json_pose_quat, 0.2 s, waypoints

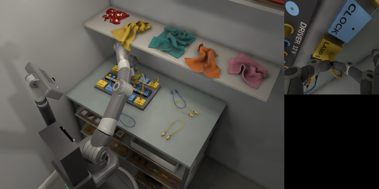R 712 370 69, 32 -21 -92, 70 71 8, 5, tips 0 -15 158, 30 104 172, 0 13 160, -30 104 172. Base. Camera -233 -691 1381, 46 48 -74, 73 -69 0
{"arm": {"position": [0.712, 0.370, 0.069], "rotation": [0.190, 0.378, 0.905, -0.038], "gripper": 0.005, "thumb": [0.000, -0.015, 0.158], "index": [0.030, 0.104, 0.172], "middle": [0.000, 0.013, 0.160], "ring": [-0.030, 0.104, 0.172]}, "base": [0.000, 0.000, 0.000]}

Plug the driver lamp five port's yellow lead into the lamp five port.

{"arm": {"position": [0.714, 0.370, 0.054], "rotation": [0.189, 0.378, 0.905, -0.041], "gripper": 0.000, "thumb": [0.000, 0.005, 0.144], "index": [0.030, 0.099, 0.175], "middle": [0.000, -0.017, 0.138], "ring": [-0.030, 0.099, 0.175]}}
